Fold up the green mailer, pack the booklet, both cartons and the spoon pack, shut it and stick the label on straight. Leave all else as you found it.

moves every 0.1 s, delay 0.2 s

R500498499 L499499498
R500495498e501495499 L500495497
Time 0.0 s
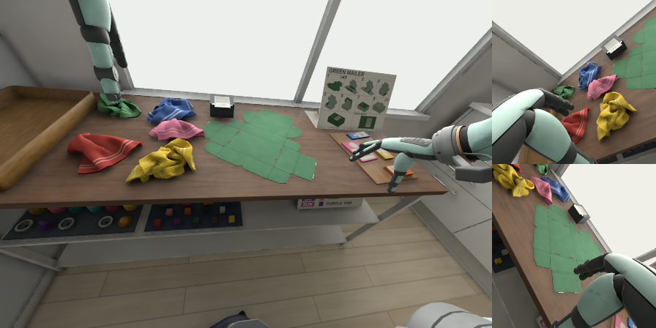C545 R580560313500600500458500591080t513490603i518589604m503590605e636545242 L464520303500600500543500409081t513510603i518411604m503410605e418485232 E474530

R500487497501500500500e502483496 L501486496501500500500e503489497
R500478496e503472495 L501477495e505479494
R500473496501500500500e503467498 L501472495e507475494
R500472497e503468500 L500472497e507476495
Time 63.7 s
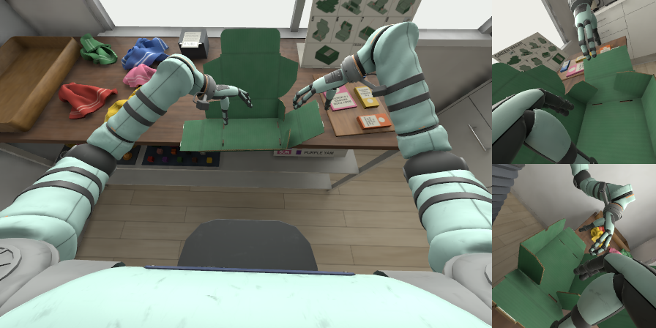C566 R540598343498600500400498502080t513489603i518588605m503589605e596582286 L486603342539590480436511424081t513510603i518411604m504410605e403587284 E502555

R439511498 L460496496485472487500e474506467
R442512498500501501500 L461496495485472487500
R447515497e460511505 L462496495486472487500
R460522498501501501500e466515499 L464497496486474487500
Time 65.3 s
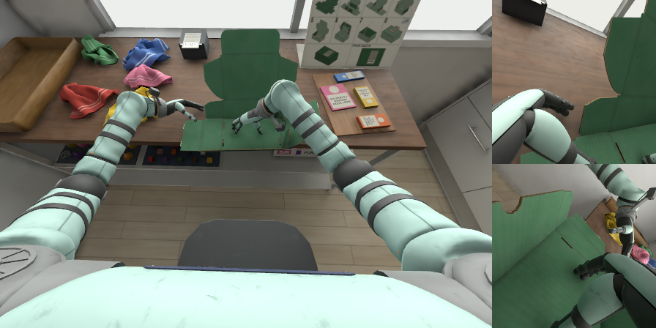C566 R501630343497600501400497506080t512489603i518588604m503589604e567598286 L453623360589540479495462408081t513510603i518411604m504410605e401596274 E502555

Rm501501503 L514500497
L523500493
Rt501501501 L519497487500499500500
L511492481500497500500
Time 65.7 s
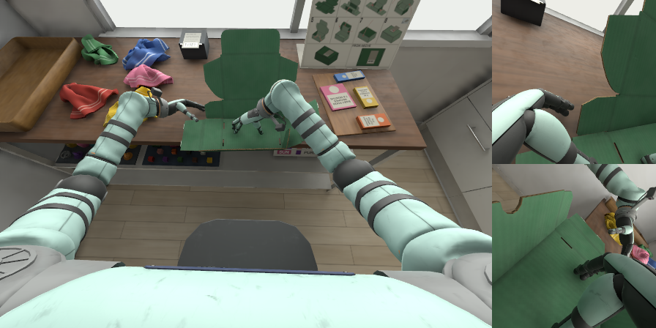C566 R501630343497600501400497506080t512489603i518588604m503589605e567598286 L458623358589541479496462408081t513510603i518411604m504410605e402597274 E502555

Rt501501500 L508489476500495500500
L510488474500493500500
Rt501501501 L514489475500492500500
L519491478500492499500
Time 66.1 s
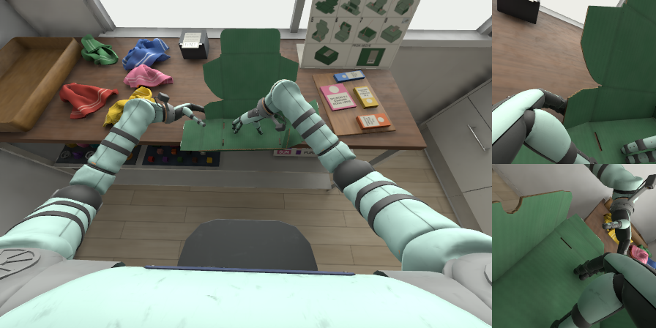C566 R501630343496600501400496506080t512489603i518588604m504589605e567598286 L462620350590541485502462408081t513510603i518410604m504410605e396599264 E502555

Rm500502502 L524493483500493499500i500502501
Rt502501500 L527494489500494499500e514514494
L529496496500495499500i500503501
L529499502500496500500
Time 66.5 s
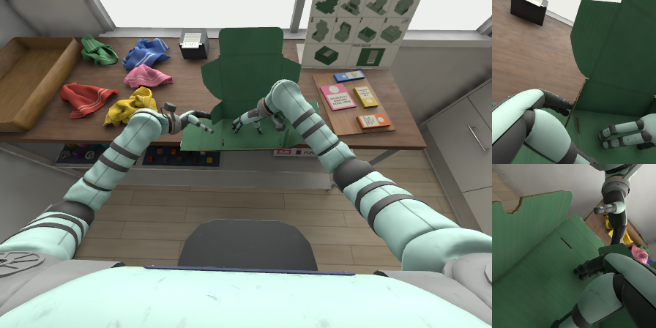C566 R501630343496600501400496506080t512490603i518588604m503589605e567598286 L472617342591541496513462408081t513511603i518409604m504410605e397603259 E502555

L528503507501497500500
Rt503500501 L526506510i501502501
R500511499 L520508512500499500500
L513508512
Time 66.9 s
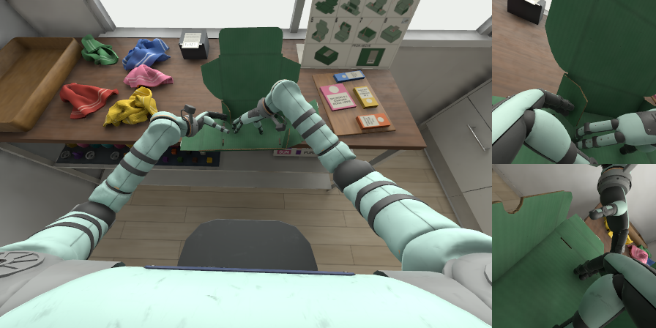C566 R501630344496600501400496506080t513490603i518588604m503590605e567598286 L484617343591541502518463409081t513511603i517412604m504410605e407608263 E502555

L507505509
Rt502501500 L503502505i500499500
Li500498499
Rm500501501 L498499500
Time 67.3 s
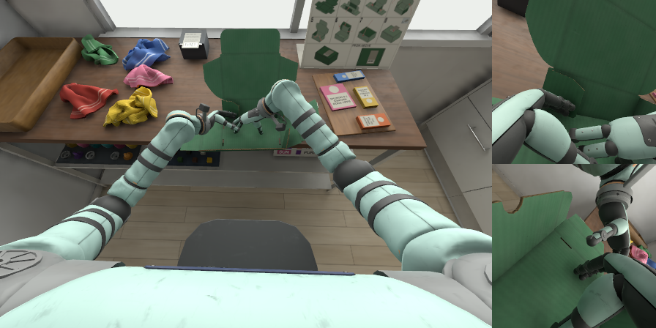C566 R501630343496600501400496506080t513489603i518588604m504590606e567598286 L489620347591541502519463409081t513511603i518413605m504411605e412608265 E502555

L490494493
L481490486500501500500
L471490485500503500500
Rt501501500m500501501 L463493487500503499500m500499500
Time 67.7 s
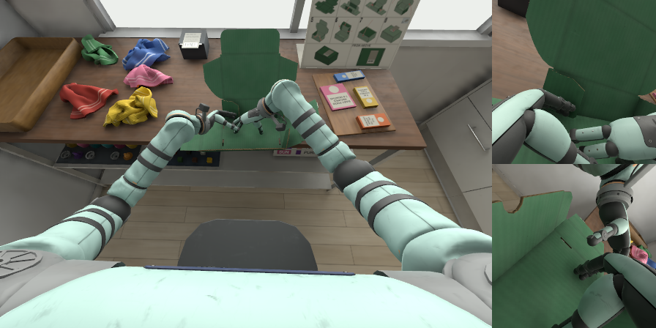C566 R501630343496600501400496506080t513489603i518588604m504590605e567598286 L486619345591541502519463409081t513511603i518414605m504411605e407608263 E502555

L458496487503502498500
L457500483507501497500e473493465
Rt502502500 L460503474512498497500
Rt502503501 L467505465515494496500
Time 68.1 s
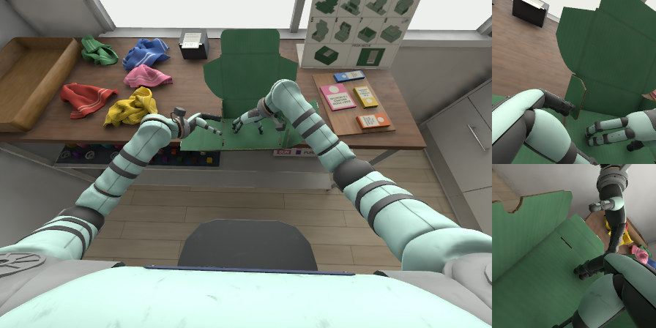C566 R501630343497600501400497506080t513489603i518588604m504590605e567598286 L468616337592539502515468407081t513511603i518414605m504410605e394603251 E502555

Rt502505501 L481509456513491497500
Rt502506502 L495514451509490498500
Rt502507502 L503516449507489498500
Rt502508502m500500502 L507516450506489499500e537504428
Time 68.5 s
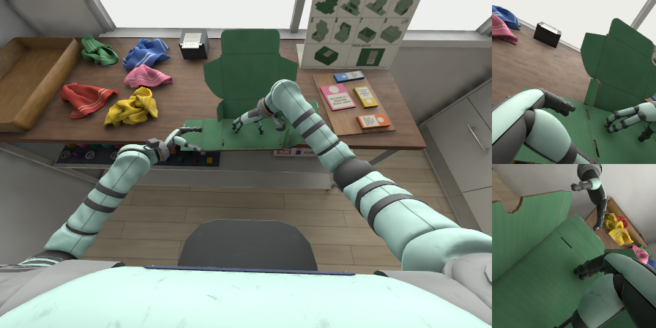C566 R501630344497600501400497506080t513489602i518588604m504590605e567598287 L459620322592535518524484404081t513511603i518414605m504410605e395606222 E502555

Rt502509502 L513513460505492499500e538501444
Rt502508502 L517509474503495499500e533501464
Rt502507501 L517503493501497500500e527506486
Rt502505501 L515499509500500500500e518511505
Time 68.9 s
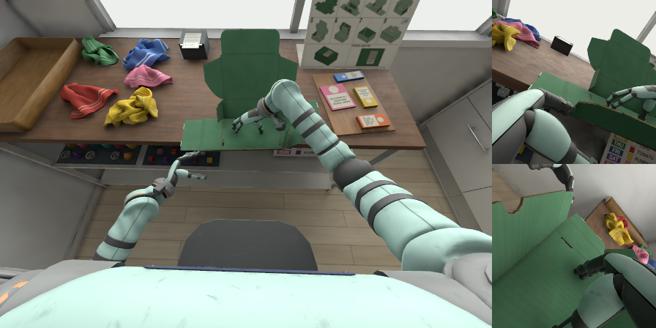C566 R501630344497600501400497506080t513490603i518588604m503591605e567597287 L463626304589531533538491408081t513511603i518414605m504410605e411608197 E502555

Rm500498502 L506495521500504499500
Rt502503500 L497493527500508500500
L497493531500512500500
Rm500497501 L503493531500514500500i500495498
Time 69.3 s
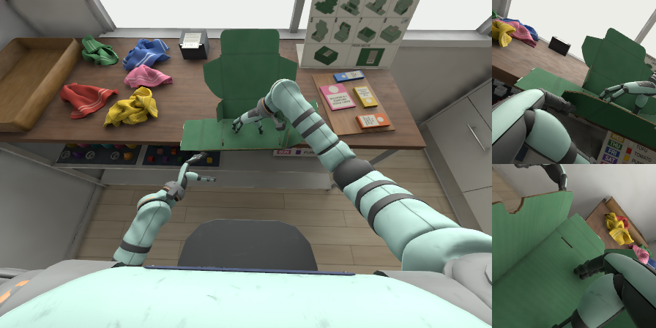C566 R501630344497600501400497506080t513491603i518588604m503591605e566597287 L468625308590531532535492407081t513511603i518415605m504410605e410611206 E502555

L511494528499516500500i500494498
L518495523499517500500i500493498
Rt501504501 L523497513500517500500i500493498e483487550
Rm500498502 L526498503500516501500e492490539
